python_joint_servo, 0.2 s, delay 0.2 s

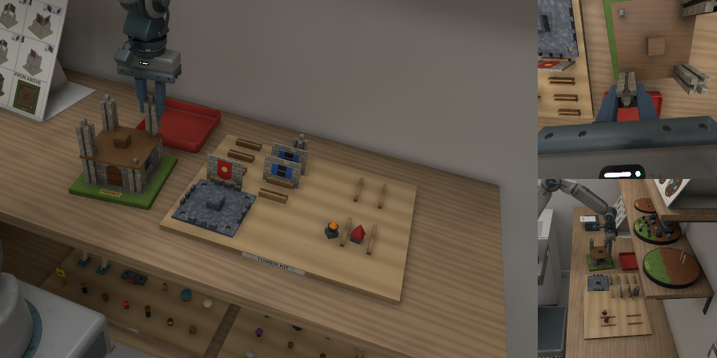R joints -28 30 -33 99 19 56 -22, 571 35 157, 1 0 -100, -17 99 0, 23. Torso joints 533. Camera -165 -442 685, 75 22 -63, 35 -93 9
arm.servo_j([-0.496, 0.530, -0.577, 1.729, 0.340, 0.977, -0.376])
arm.gripper.move(0.023)
torso.move(0.533)

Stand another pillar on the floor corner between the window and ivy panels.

arm.servo_j([-0.494, 0.539, -0.574, 1.727, 0.339, 0.974, -0.379])
arm.gripper.move(0.000)
